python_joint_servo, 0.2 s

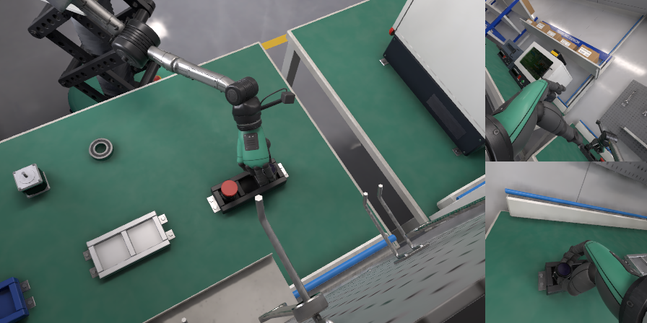R joints 57 4 18 57 144 69 -116, 701 -439 56, 36 4 -93, 25 -97 6, 28, tips 15 25 124, 24 68 125, 6 68 124, -10 40 64, -21 40 57. L joints -9 27 -4 137 60 -12 47, 448 100 243, 39 -92 7, -85 -39 -34, 96, tips 15 12 123, 21 -106 124, 4 -106 125, -13 -107 122, -28 -104 102. Torso joints 261. Camera 696 -865 992, -6 41 -91, 96 29 6
right.servo_j([0.996, 0.077, 0.315, 0.999, 2.511, 1.206, -2.021])
right.gripper.move(0.028)
right.move_thumb(0.015, 0.025, 0.124)
right.move_index(0.024, 0.068, 0.125)
right.move_middle(0.006, 0.068, 0.124)
right.move_ring(-0.010, 0.040, 0.064)
right.move_little(-0.021, 0.040, 0.057)
left.servo_j([-0.154, 0.474, -0.063, 2.390, 1.042, -0.211, 0.819])
left.gripper.move(0.096)
left.move_thumb(0.015, 0.012, 0.123)
left.move_index(0.021, -0.106, 0.124)
left.move_middle(0.004, -0.106, 0.125)
left.move_ring(-0.013, -0.107, 0.122)
left.move_little(-0.028, -0.104, 0.102)
torso.move(0.261)

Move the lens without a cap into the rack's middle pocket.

right.servo_j([1.009, 0.076, 0.315, 1.014, 2.510, 1.228, -2.035])
right.gripper.move(0.013)
right.move_thumb(0.016, 0.037, 0.121)
right.move_index(0.023, 0.060, 0.124)
right.move_middle(0.006, 0.063, 0.123)
right.move_ring(-0.010, 0.040, 0.061)
right.move_little(-0.021, 0.040, 0.056)
left.servo_j([-0.155, 0.475, -0.062, 2.391, 1.043, -0.210, 0.819])
